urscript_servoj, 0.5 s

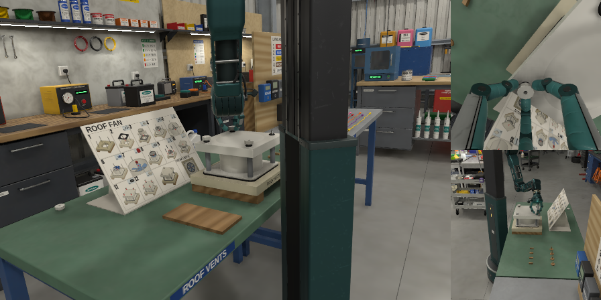R joints 94 20 99 -16 -82 -158, 16 -453 992, 0 1 -100, 50 87 1, 29, tips 0 -23 151, 19 11 150, -21 12 152. Torso joints 805. Base. Camera 190 777 1233, -11 -96 -26, -99 13 -6
servoj([1.6450, 0.3414, 1.7249, -0.2820, -1.4311, -2.7490])
rq_move(205)
set_thumb([0.000, -0.023, 0.151])
set_index([0.019, 0.011, 0.150])
set_middle([-0.021, 0.012, 0.152])
set_torso([0.805])
set_base([0.000, 0.000, 0.0000])

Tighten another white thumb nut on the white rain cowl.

servoj([1.6088, 0.3630, 1.6850, -0.4430, -1.5001, -2.5092])
rq_move(208)
set_thumb([0.000, -0.018, 0.151])
set_index([0.019, 0.011, 0.151])
set_middle([-0.017, 0.010, 0.151])
set_base([0.000, 0.000, 0.0001])
